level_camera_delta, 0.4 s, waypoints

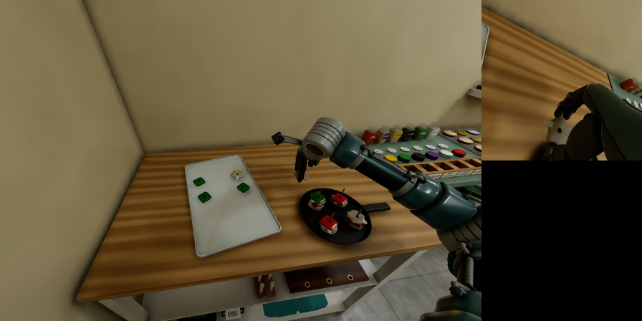R 199 404 460, 0 100 -1, 25 0 97, 40, tips 15 17 124, 24 69 126, 6 75 125, -10 42 59, -21 40 53. Base. Head -14 37. Camera 1373, 0 61 79, 100 0 0

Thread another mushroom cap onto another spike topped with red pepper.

R600499467500500500485t501505499i500496499m500499500r500500501l500501499
